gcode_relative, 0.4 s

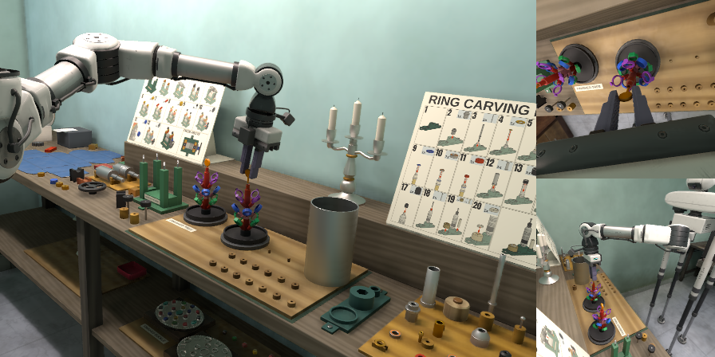R 793 -82 190, 3 19 -98, -8 -98 -19, 20. Camera -34 -705 461, 80 54 -27, 58 -81 7

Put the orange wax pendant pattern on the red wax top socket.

G91 G1 X0.9 Y-0.4 Z-5.8 A0.0 B0.0 C0.0 S18.0
